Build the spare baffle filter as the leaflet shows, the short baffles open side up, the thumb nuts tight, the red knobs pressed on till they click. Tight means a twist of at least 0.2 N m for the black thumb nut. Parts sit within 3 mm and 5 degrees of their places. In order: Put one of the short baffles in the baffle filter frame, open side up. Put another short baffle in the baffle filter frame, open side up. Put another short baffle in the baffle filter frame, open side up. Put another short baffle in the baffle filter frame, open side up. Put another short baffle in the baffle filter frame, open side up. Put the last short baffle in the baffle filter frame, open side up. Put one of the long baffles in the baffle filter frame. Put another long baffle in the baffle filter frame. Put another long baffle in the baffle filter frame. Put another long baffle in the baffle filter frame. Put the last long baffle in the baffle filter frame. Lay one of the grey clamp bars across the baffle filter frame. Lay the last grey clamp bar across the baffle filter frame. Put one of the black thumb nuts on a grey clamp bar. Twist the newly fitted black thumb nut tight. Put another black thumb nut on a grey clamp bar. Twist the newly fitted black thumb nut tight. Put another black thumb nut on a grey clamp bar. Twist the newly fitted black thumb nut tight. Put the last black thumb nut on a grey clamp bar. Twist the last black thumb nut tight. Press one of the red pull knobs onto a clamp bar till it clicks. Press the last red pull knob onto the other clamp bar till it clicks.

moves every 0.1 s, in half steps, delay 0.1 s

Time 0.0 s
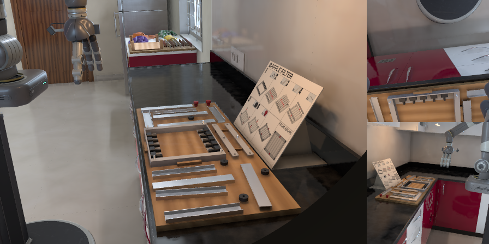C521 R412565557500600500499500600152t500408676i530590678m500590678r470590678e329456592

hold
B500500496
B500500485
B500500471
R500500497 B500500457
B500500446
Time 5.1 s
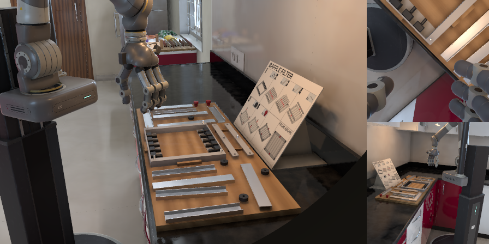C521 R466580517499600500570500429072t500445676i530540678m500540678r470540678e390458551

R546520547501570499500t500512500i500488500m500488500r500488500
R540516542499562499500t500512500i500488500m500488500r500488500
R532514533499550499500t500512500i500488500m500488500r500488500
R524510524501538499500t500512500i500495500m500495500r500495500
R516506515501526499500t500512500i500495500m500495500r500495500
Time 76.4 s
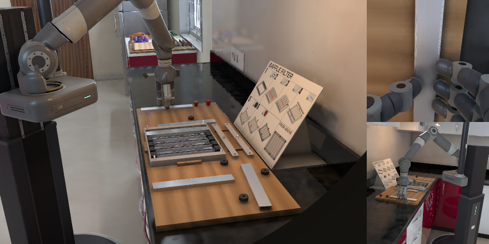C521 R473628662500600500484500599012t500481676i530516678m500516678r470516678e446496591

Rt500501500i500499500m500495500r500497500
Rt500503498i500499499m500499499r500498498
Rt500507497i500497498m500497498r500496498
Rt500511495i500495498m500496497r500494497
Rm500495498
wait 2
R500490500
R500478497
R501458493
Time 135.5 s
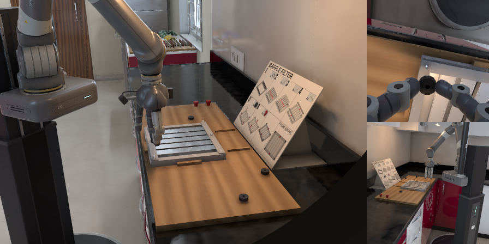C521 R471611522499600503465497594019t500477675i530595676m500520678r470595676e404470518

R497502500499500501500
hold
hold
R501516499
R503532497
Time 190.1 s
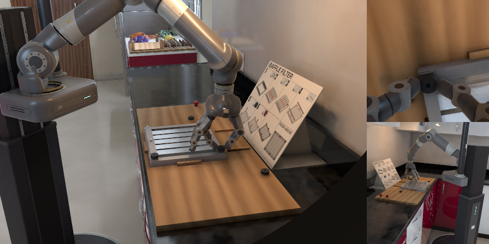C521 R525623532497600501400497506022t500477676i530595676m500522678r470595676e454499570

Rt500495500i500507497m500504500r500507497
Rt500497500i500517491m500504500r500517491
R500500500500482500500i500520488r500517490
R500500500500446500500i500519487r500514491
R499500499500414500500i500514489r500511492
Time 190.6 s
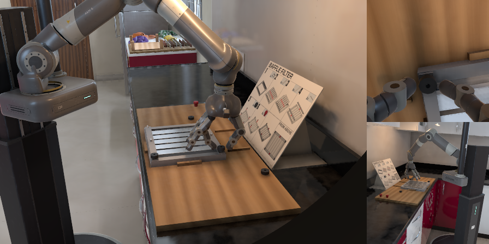C521 R525623532496600500400496494031t500472676i530611667m500526678r470611668e454498568

R499500499500396500500i500510492r500511491
R500500500500388500500
R500500500500386500500r500505496
R500500500500386500500i500502499r500505496
R499500499500386500500
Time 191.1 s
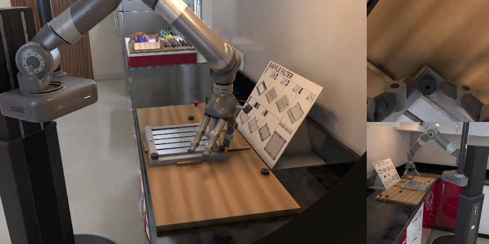C521 R525623532498600497453496412031t500472676i530624658m500526678r470621660e452494559

R499500499500386500500
R500500500500388500500
R500500500500388500500r500502498
R500500500501390501500
R499500499501392501500
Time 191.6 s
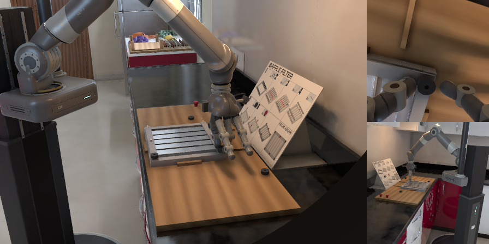C521 R525623532502600496557496418031t500472676i530625657m500526678r470623659e448491547

R499500499500392500500
R500500500500392500500e489500448
R500500500501396501500
R499500499501398501500
R500500500500396500500
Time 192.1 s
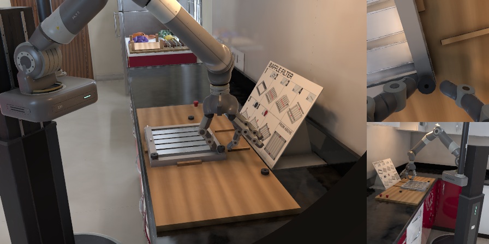C521 R525623532503600500600497507031t500472676i530625657m500526678r470623659e446492534

R500500500500396500500r500503497
R500500500501398501500
R500500500501398501500
R500500500500396500500
R500500500500396500500
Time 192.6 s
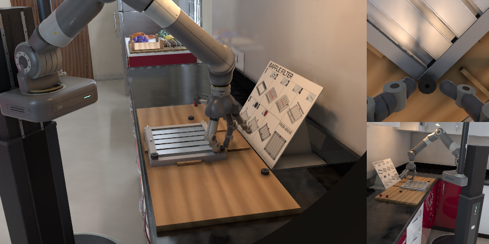C521 R525623532502600503547497588031t500472676i530625657m500526678r470622659e445495523

R499502499500398500500
R500502500500400500500
R500500500500402500500e499524466
R500500500500410500500
R499502499500426500500t500505500m500496500r500502498
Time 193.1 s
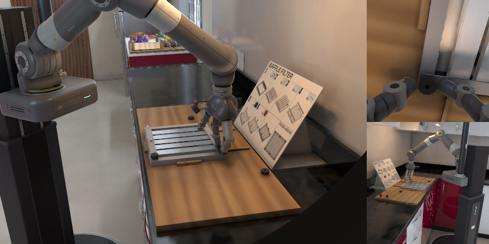C521 R525623532499600503454497589031t500472676i530625657m500526678r470622659e444501515

R500500500500456500500
R501500501500482500500t500505500m500496500
R500500500t500505500m500496500r500503497
Rt500502500m500496500
Rt500499500m500499500
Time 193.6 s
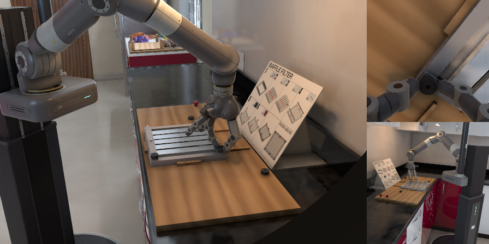C521 R525623532498600503431497572022t500477676i530625657m500522678r470621660e444502514

Rt500505498i500498501m500494498r500502498
R500500500500510500500t500510497i500495505m500488496r500499501
R500500500500542500500t500513495i500493506m500483493r500495504
R500500500500576500500i500492506m500484494r500493506
R499498501500594500500t500512496i500492506m500483494r500492506e503478537
R499498501500600500500i500492506r500493505
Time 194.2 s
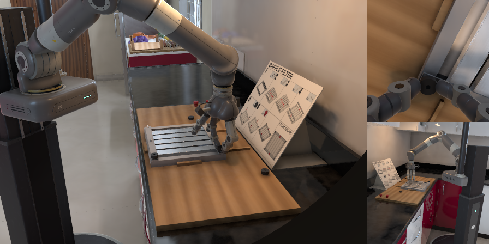C521 R525624532499600503465497593019t500479675i530616664m500521677r470616665e444499518

R500498500500604500500i500492505r500495503
R500498500500604500500i500492505
R501498501500602500500i500492505r500501499
R501498501500602500500i500492505
R501498501500604500500i500492505
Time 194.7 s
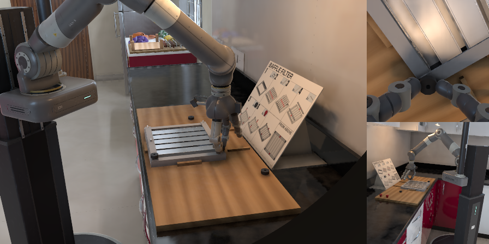C521 R525623532502600503551497586019t500478676i530606671m500520678r470603673e445495526

R501498501500604500500
R501498499499604499500
R501498499499606499500
R503498500500606500500
R501498499500606500500
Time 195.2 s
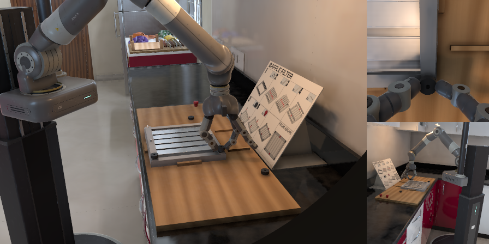C521 R525623532503600500600497492019t500478676i530598675m500520678r470603673e447491539

R501498499499608499500
R501498499499612499500
R501498499500612500500
R501498499500614500500
R501498499500614500500
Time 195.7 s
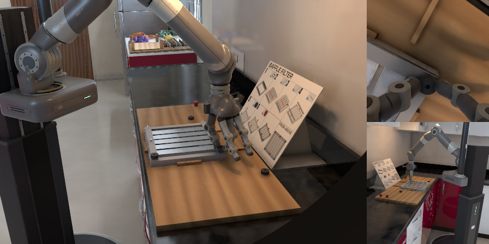C521 R525624532501600497542497409019t500478676i530598675m500520678r470603673e450492552

R501498499499612499500
R500498497499614499500
R500498497500614500500
R500498497500614500500
R500498497499614501500
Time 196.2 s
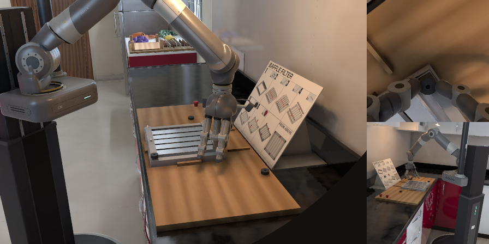C521 R525624532498600498447497415019t500478676i530598675m500520678r470603673e452495561

R500498500499610501500
R500498500500596500500
R500498500500576500500t500508497m500488496r500504498
R500498500500544500500t500502499m500496499r500501499
R500498500500518500500t500499500m500501500r500501500
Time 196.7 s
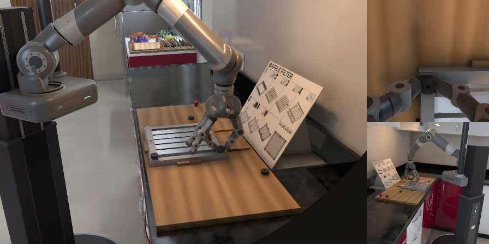C521 R525624532496600500400496499019t500478676i530598675m500521678r470604673e455500571

Rt500497500m500502500r500499501
Rt500496500m500503499r500496503
Rt500495500i500502499m500503499r500498501
Ri500514492m500503500r500511493
Rt500497500i500515491m500502500r500515490
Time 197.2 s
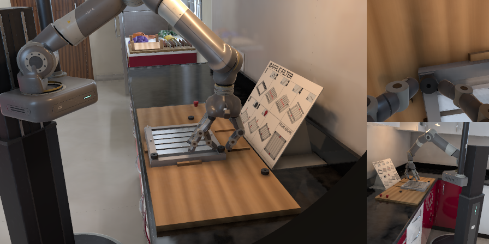C521 R525623532496600500400496503028t500474676i530599675m500525678r470600675e455500571

R499500499500492500500i500513491r500522484
R499500499500458500500i500506495r500514489
R499500499500422500500i500513489r500509493
R499500499500400500500i500515488
R500498500500390500500r500505496
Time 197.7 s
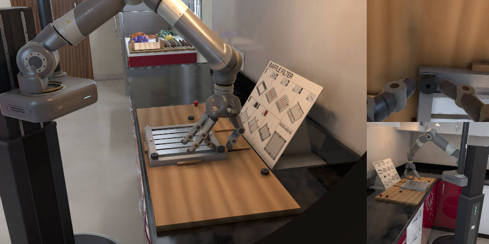C521 R525623531497600499408496462031t500472676i530614666m500526678r470620661e454497566

R500498500500386500500r500504496
R500500500500386500500i500503497
R499500499500386500500
R499500499500386500500r500505496
R500498500500386500500
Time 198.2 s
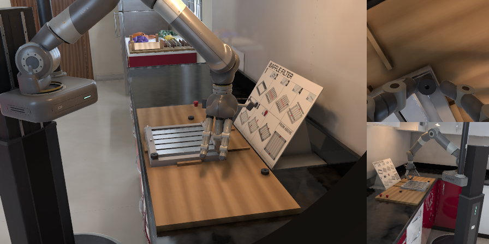C521 R525623531500600496492496400031t500472676i530624657m500526678r470621660e451493556

R500500500501388501500r500504496
R500500500501388501500r500501499
R499500499500388500500
R499500499500388500500
R500500500501390501500
